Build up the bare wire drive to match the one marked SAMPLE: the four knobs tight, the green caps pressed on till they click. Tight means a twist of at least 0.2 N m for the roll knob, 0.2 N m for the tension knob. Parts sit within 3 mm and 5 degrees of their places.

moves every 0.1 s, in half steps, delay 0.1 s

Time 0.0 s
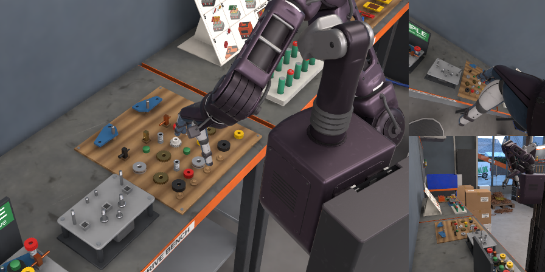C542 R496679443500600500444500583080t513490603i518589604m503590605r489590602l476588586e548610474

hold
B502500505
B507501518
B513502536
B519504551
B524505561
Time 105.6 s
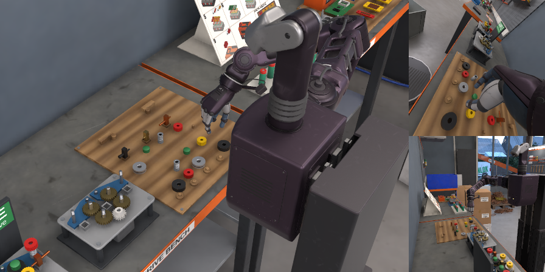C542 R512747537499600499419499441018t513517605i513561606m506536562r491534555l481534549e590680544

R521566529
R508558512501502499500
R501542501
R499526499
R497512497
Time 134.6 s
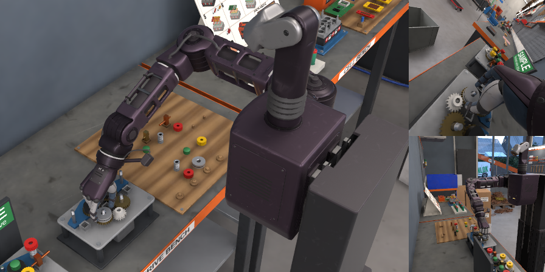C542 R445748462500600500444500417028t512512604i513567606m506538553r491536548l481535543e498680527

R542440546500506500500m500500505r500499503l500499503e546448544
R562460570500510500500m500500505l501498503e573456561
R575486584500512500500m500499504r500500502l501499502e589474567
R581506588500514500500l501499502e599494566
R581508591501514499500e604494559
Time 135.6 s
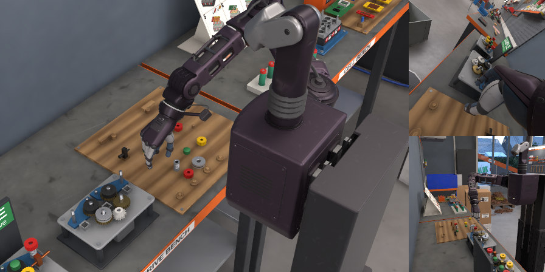C542 R477741500499600500429500430030t512510604i513569606m506536562r491534555l482532549e539671551

R580510590501512499500
R579514588501514499500
R575522584501516499500
R560546567501514499500
R542570548501512499500
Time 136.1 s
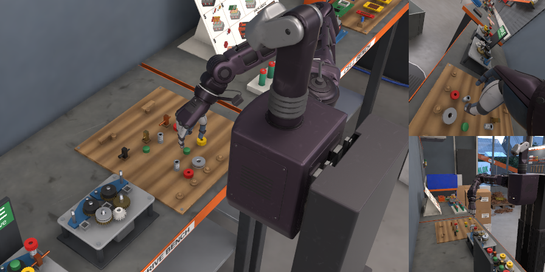C542 R496745521499600500421500439030t512510604i513569606m506536562r491534555l482532550e570675551

R522578524500508497500
R508568509500506500500
R500546500e490522501
R499530499e494520500
Re499516499
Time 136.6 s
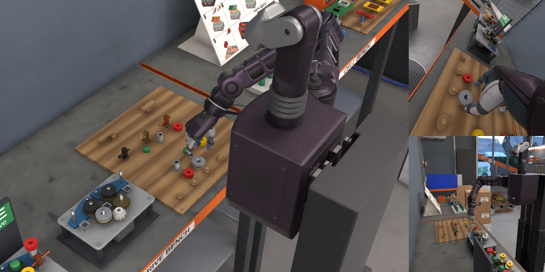C542 R500761526500600500418500443030t512510604i513569606m506536562r491534555l482532550e574681550

hold
hold
R500500497
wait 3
R497510497
R497522497
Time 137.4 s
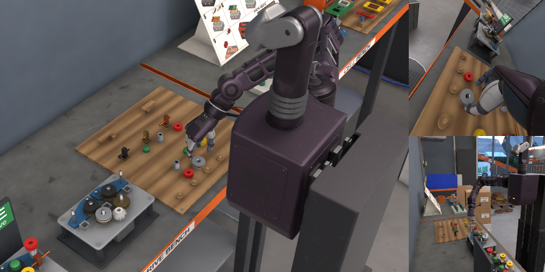C542 R500762526499600500418500443030t512510604i513569606m506536562r491534555l482532550e574683550

R497532497
R497532500
R499526499
R499518499501500499500
hold
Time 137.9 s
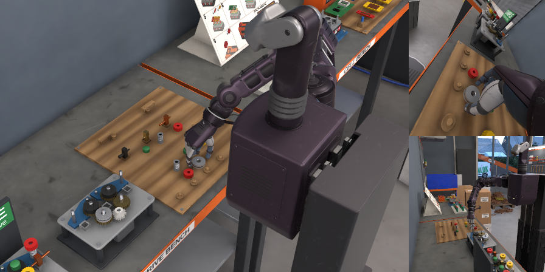C542 R500769526500600500418500443030t512510604i513569606m506536562r491534555l482532550e570686551

hold
hold
Rt500505500i500495500
hold
Rt500505500i500495500
Rt500504500i500494500
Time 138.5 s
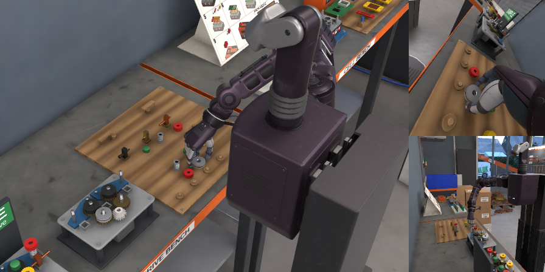C542 R500770526500600501418500443024t513514604i513565606m506536562r491534555l482532550e570686551

Rt500504500i500494500
Rt500504500i500494500
R500500497t500503500i500496499
Rt500507499i501491498m500500498r500500499l500501499
Rt501512498i502487497m500500497r500500498l501500498
Rl501500498
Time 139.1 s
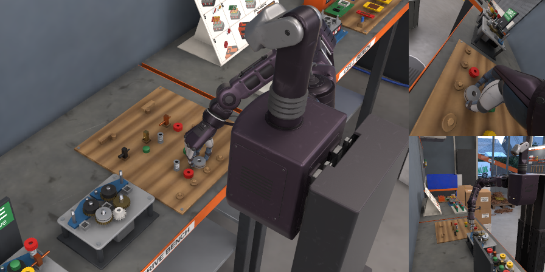C542 R500770526500600501418500443020t512516605i512561605m506537561r491534555l482533549e570686551

R500496497t501514497i501487497m500500497r500500498l501500498
R500482497i501487497r500500498l501500498
R496462496t501513497m500500497r500500498
R489432488r500500498l500500498
R481412477e511466500
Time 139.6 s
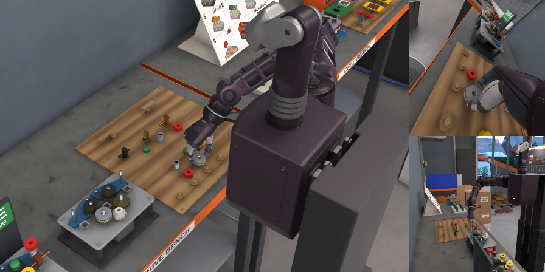C542 R500765526500600501418501443019t513517604i512560605m506537557r491534552l483533546e571685551

R464416455m500500498r500500498l500500498
R446432436499500499500
R432450424m500500498r500501498l500501499
R428458419
R428462416499502501500
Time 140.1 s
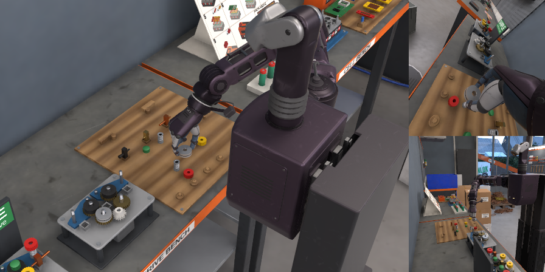C542 R488748513501600501418501443019t513517604i512560605m506537554r492534549l482533544e564679552

R428462416m500501499r500501498l500501499e400488497
R428466416
R427470415
R427480412500502500500
R428488414
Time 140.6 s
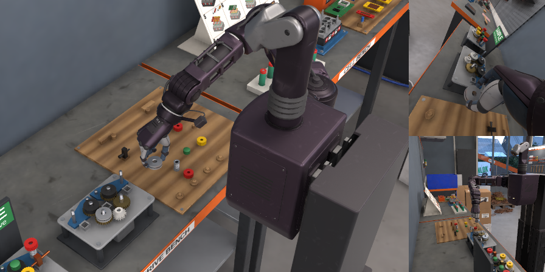C542 R470740493501600500417501444020t513517604i512560605m506538553r492536547l482534543e539677551

R432492418
R438498427
R451508441
R465518456e452512471
R478520474e472514482
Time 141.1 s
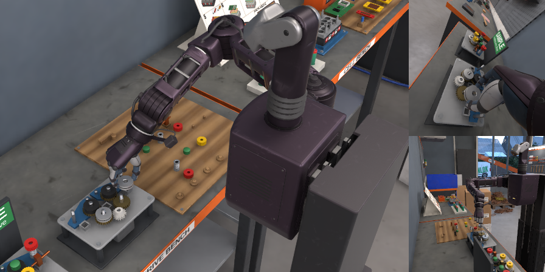C542 R455740476501600500417501445020t513517604i512560605m506538553r492536547l482534543e516681542

R491516487e488514490
R499510496e499508499
hold
hold
hold
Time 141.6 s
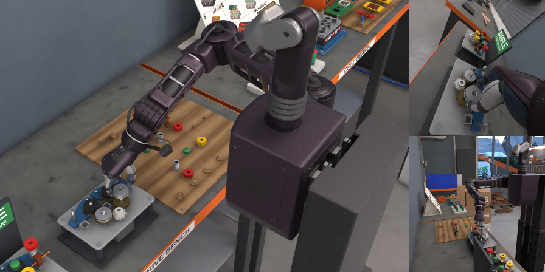C542 R453744474500600500417501445020t513517604i512560605m506538553r492536547l482534543e512683539

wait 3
R500502497t499512498r500501500l500501500
R500506494
R500510494
R499512496t501513497
R500512497
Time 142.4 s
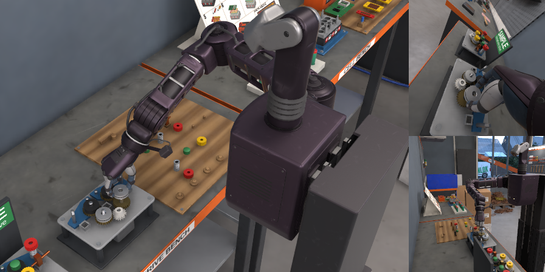C542 R453745474500600500417500445020t511516604i512560605m506538553r492536547l482535543e512684539

R500512497
R500510497
R500512497
R500512497
R500512497
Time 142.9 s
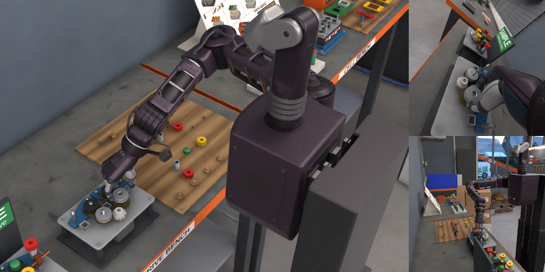C542 R453748474500600500417500445020t511517604i512560605m506538553r492536547l482535543e511686539

R500510497
R500512497
R500512497
R500508497
hold
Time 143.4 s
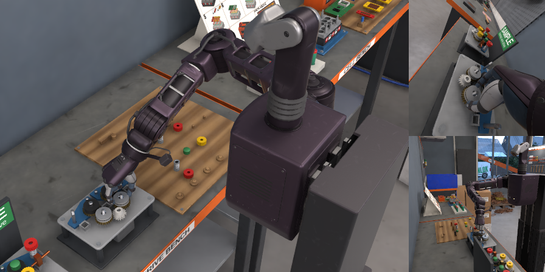C542 R453751474500600500417500445020t511516604i512560605m506538553r492536547l482535543e512688538

hold
Rt501507499i501493499
R500500497t500501500i500499500
R500498497t500498500i500502500
R500494497t500496500i500504500
R500478497t500496500i500504500
R500460497i500504500
R500448497t501500500m500499504r500500503l500499501
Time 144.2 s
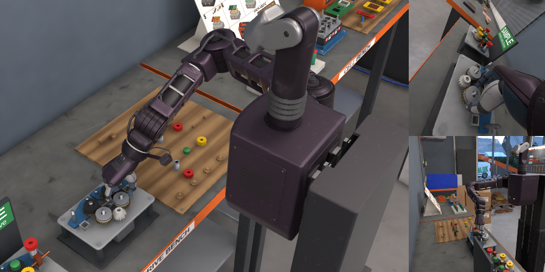C542 R453750474500600500417500445026t511513604i512564605m506538553r492536547l482535543e512688538

R500444497m500499506r500498505l501498504
R500454497i501500500m500499506r500497504l500499503
R500470497m500500505r500499504l500499505
R500484497r500499504l500499503
Rr500500503l501499503
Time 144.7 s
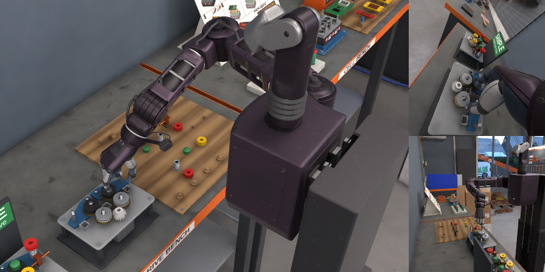C542 R453739474500600500417500445026t512512604i513566605m506536560r492534552l482534547e512680539

Rm500500501
hold
Rl500500501
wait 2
Rt501498501i500503501m499500504
Rt500491501i502511501m499504519
Rt500483500i504515500m499524537
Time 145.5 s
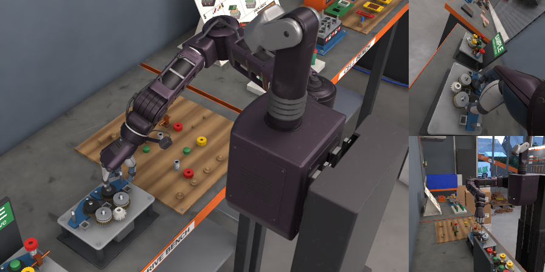C542 R453738474500600500417500445028t512511605i513569606m505536565r492534555l482533550e512680539

Rt500481499i505518498m499544537
Rt501486498i505513498m499544522
Rm502531505
Rm502515499
hold
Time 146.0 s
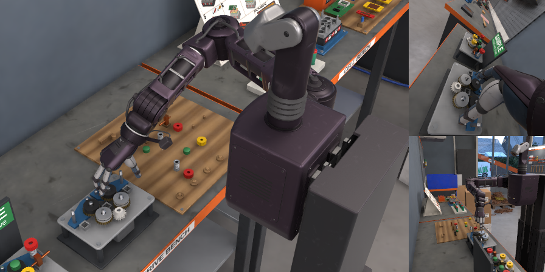C542 R453738474500600500417500445080t513490603i519588605m504586605r492534555l482533550e512680539

Rm500502500
R503500500t500511501i500493500m500491500
R509502513t500516501i500488500m500487500e512494508
R523504531500502500500t499514500i500488500m500487500e532492520
R539506557500508500500t499512500i501488500m500487500
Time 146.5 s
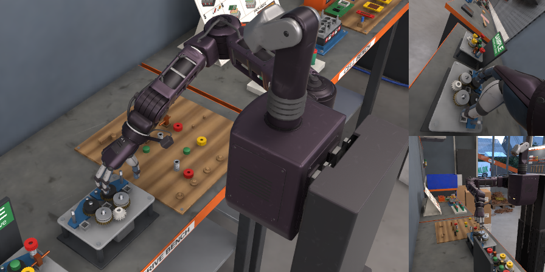C542 R454738476500600500417501445064t513502605i519578605m505579605r492534555l482533550e513679540

R553510579500512500500i500487500m500488500
R562514590500516500500t500508500i500493500m500490500
R563514592500518500500t501513499i500497500m500497500l500500499
R563512592501518499500t500504500i500497500m500497500l500501500
R562512590501518499500t501511498i500492499m500493499r500500499l500500499e607494521
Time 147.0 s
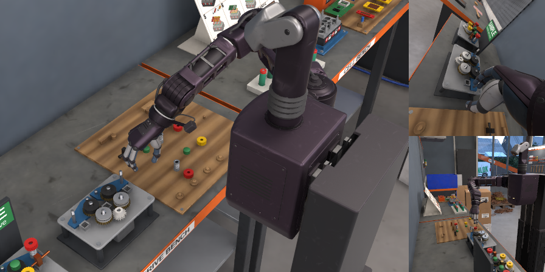C542 R468741496500600500411500455036t513517604i520566605m505565605r492534555l482533550e534680550

R562512590501518499500t500498500i500499500m500500501r500500501l500500501e608492514
R561512593500520500500t500496500i500501500m500501500r500500501e606490506
R560512592500518500500e606494500
R560514592501518499500t500497501e601496494
R561512593501518499500
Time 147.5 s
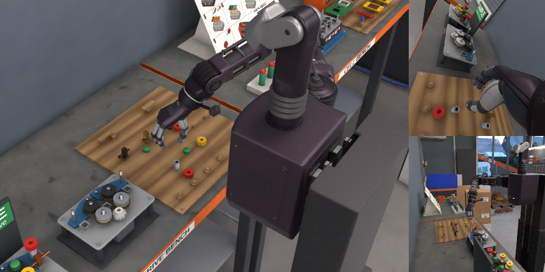C542 R483744519500600500405500469035t513516604i520564605m505564605r492534556l482533551e560678553

R560512592501520499500
R560516592500520500500
R557524586500520500500
R550540571501518499500
R535556552501516499500
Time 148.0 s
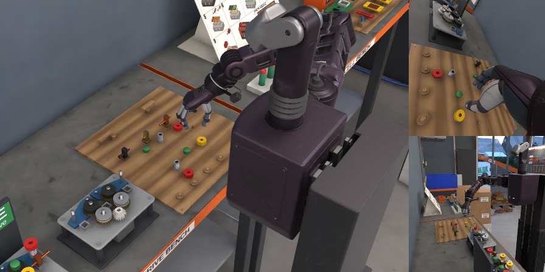C542 R498749541500600500401500486036t513515605i520564605m505564605r492534556l482533551e581679548

R517560528501510499500
R507554510500506500500
R501540501
R500524500
R499510499
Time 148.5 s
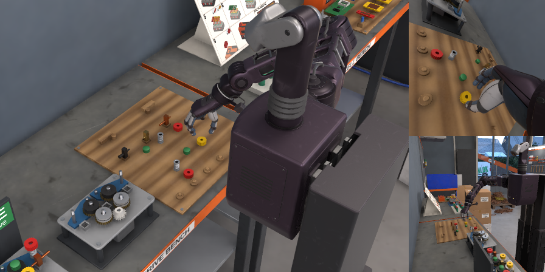C542 R502761547500600499400500492036t513515605i520564605m505564605r492534556l482533551e582682548

hold
R499500496
hold
hold
R500500497
R500510497
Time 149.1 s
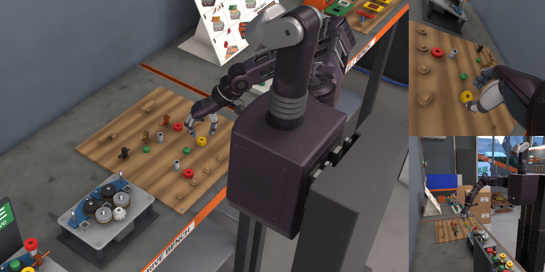C542 R502762547500600500400500492036t513515605i520564605m505564605r492534556l482533551e581683548

R499522496
R497530497
R499532499e483506505
R500526497e483502505
R499516496e487500504
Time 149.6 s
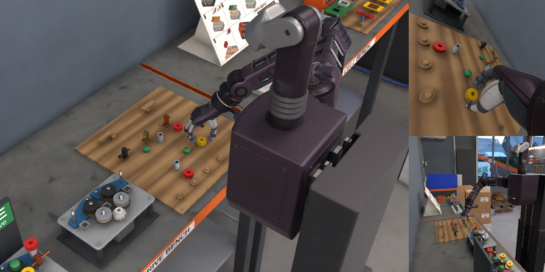C542 R502768547500600500400500492036t513515605i520564605m505564605r492534556l482533551e578684549

R500508497e497506500
Re500502500
hold
hold
hold
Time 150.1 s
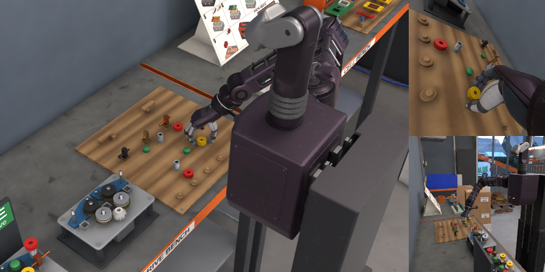C542 R502770547500600500400500492036t513515605i520564605m505564605r492534556l482533551e577685549

hold
Rt500506500i500496501m500496501
hold
Rt500506500i500495500m500495500
Rt500505500i500493500m500494500
Rt500505500i500493500m500494500
Rt500500499i500494500m500499500
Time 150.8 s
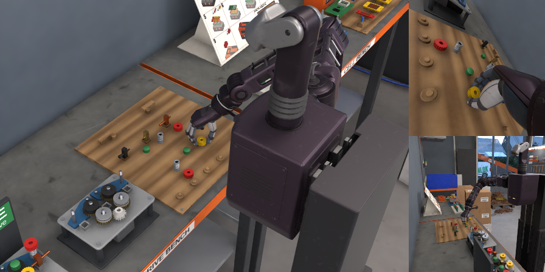C542 R502770547500600500400500492023t513522605i520557606m505558606r492534556l482533551e577685549

Rt500505499i500498499m500498499r500500499l501500499
Rt501510497i499497498m500497498r500500498l501500498
Rt501515496i499496498m500494498r500500497
Ri499495499l501500498
R497496497t501512497i499494499r500500498l500500498
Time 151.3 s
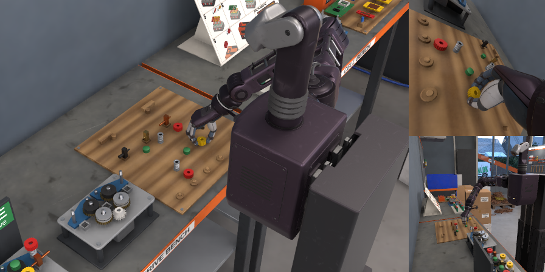C542 R502770547500600500400500492020t513523604i520556605m505557605r492534554l483533549e577685549

R497480497i499493498r500500498l500500498
R497456494r500500498l500500498
R491428484
R479412465r500500498l500500498
R460422439
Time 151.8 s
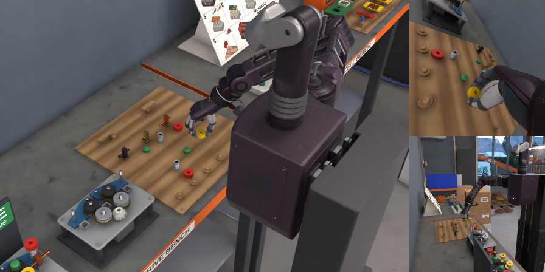C542 R501760545500600500400500492020t513523604i520556605m505557605r492534551l482533546e580682548

R445444417
R436462404r500501498l500501499
R433470401
R433470398500502500500e409506516
R433470398e396504511
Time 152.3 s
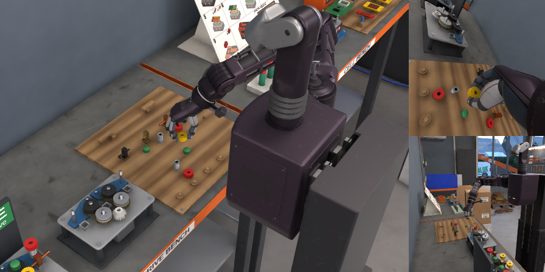C542 R487748525500600500400500492020t513523604i520556605m505557605r492535548l482534544e571682551

R435470400r499501499l500501499e391502506
R435472400
R435474400
R433476398
R432484397
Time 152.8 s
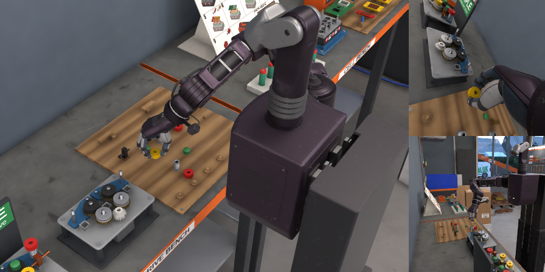C542 R471741501500600500400500493020t513523604i520556605m505557605r491535547l482535543e543683551

R433490398e376510451
R435496397e382508443
R433496398e387510430
R437498403499502501500e400508427
R443500409e410488426
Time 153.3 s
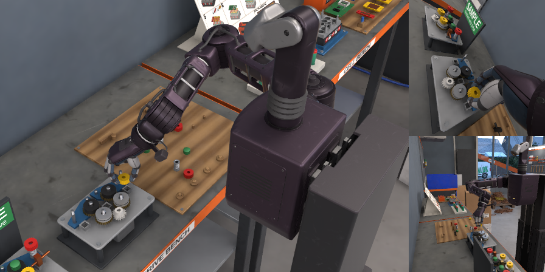C542 R454739476501600500400501493020t513523604i520556605m505557605r491535547l482535543e512685539

R453510426e430488436
R464516443
R480520467
R491518484
R499512496
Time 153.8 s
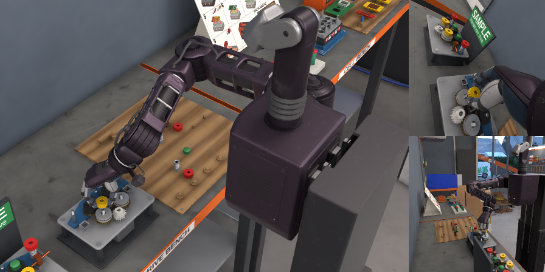C542 R445742462500600500400500494020t513523604i520556605m505557605r491535547l482535543e497686525

hold
hold
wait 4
R502502496
R502506496
R502512496
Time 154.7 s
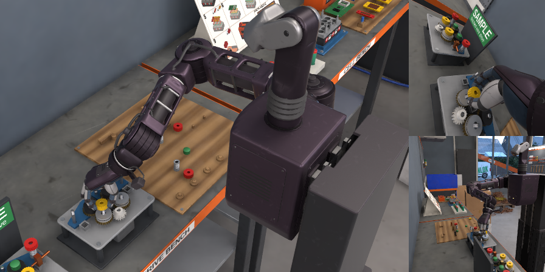C542 R444743462500600500400500494020t513523604i520556605m505557605r491535547l482535543e496687525

R503512497t502512497r500501499
R503512497
R503512497
R500510497
hold
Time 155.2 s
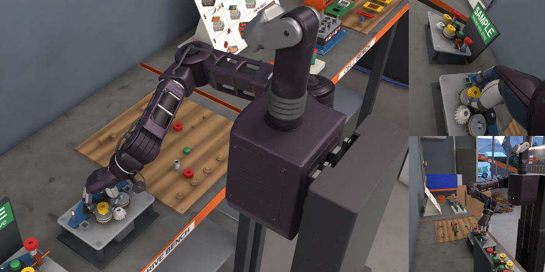C542 R445746462500600500400500494020t513523604i520556605m505556605r491536547l482535543e497689524

hold
R504500499t501508498i499496499m500496498
R507496499t500502500i500499500m500499500
R511496500t500498500i500501500m500501500
R517496503t500496500i500502500m500502500
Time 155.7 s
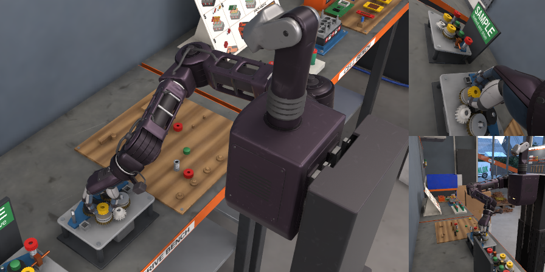C542 R445746462500600500400500494022t513523604i520557606m506558606r491536547l482535543e497689525

R519498523t500494500i500503499m500504499
R522498542t500494500i499503499m500502499r500500501l501498502e530486535
R528500539r500498505l500498505e530490532
R536500518i498494499r500499504l500500504
R536500480i499493499r500499505l500500502
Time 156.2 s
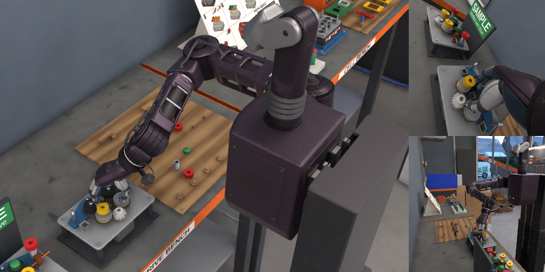C542 R450746468500600500400500494036t513516604i520568605m506563605r491535550l482533546e501688530

R527500453i500494500r500499504l500500501
R510498431i501495500l500500501e461504457
R493500428i502501501r500500502l500500501e450480449
R477504442i502503501m501503501l501500501e458478455
R463506475i501502500m501510503r500500501l501500501
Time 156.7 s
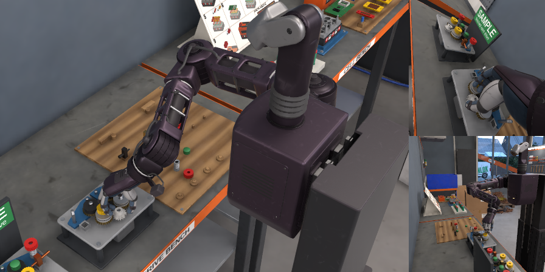C542 R454745458499600499400499495029t513516604i519560605m504555603r492534555l481533548e497688525

R464504517i501502500m501510503
R473500544i500502500m501503501l500500501
R487498539
Rm499496499
R500500503m499495499
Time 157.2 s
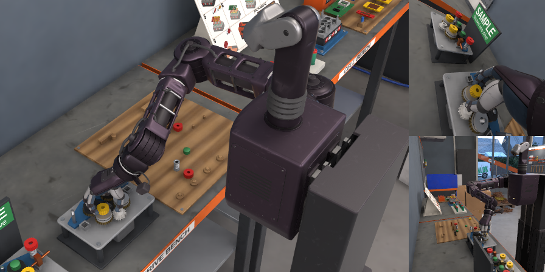C542 R447746462500600499400500494037t513516604i520564605m506567606r492534556l482533549e496686525

Rm499494499
Ri499498500m499494499
R507500513i499498500
R513500534m500495498
R522500542i499497500m500495498
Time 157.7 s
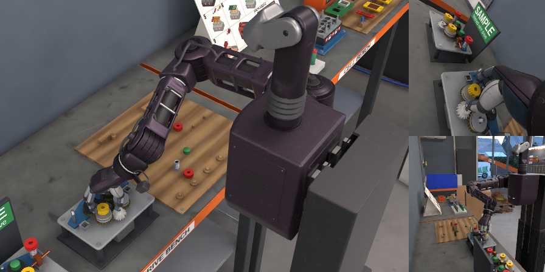C542 R447746463500600499400500494036t513516604i520566606m505563606r492534556l482533549e497686525

R533500530i499493499m500498499
R537500499i499491499m500502501e508498509
R533500464i500493499
R518500440i500497500
R501500428m500501500
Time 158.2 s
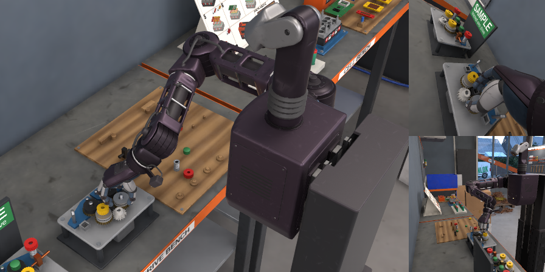C542 R454746466500600499400500494031t513516604i518556604m505562605r492534556l482533549e501686530

R483502437i502505501
R469506458i501504501m502509503
R463506496i501503500m502511503
R468504533i500502500m502509502
R482500557m501503501e524484532
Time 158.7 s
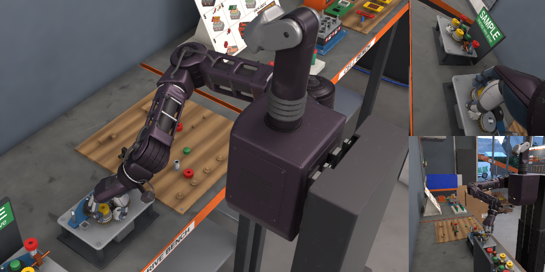C542 R449747457500600500400500494034t513516604i520562605m506564605r492534556l482533549e494688522

R499500566
R516500553m498496500
R531500531m499496499
R537500499i499492499m499497499
R534500463i499492499
